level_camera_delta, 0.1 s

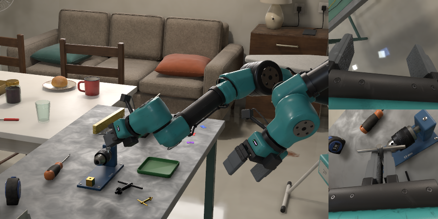R -155 645 1548, -71 60 38, 63 28 73, 7. L 205 579 1213, -58 79 18, 74 42 52, 94. Camera 789, 1 33 94, 100 -2 0

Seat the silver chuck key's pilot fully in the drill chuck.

R492499499513492508493 L500500500
